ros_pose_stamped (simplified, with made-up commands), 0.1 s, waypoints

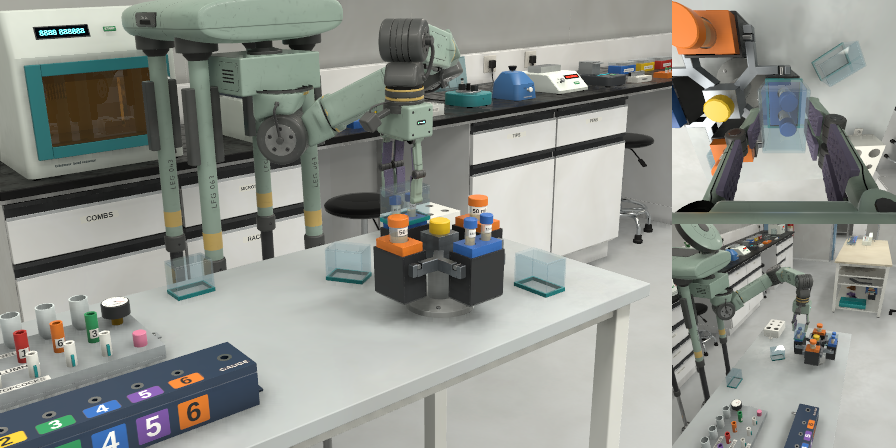R 691 -49 984, -5 2 -100, -100 1 5, 47. Base. Camera 1645 -843 1302, -79 54 -29, 57 82 -4
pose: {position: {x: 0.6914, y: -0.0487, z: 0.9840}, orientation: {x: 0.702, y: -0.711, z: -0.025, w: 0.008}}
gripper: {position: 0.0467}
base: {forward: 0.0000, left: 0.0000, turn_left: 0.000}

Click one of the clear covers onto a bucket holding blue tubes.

pose: {position: {x: 0.6912, y: -0.0485, z: 0.9816}, orientation: {x: 0.702, y: -0.712, z: -0.008, w: 0.006}}
gripper: {position: 0.0351}
base: {forward: 0.0000, left: -0.0004, turn_left: 0.000}
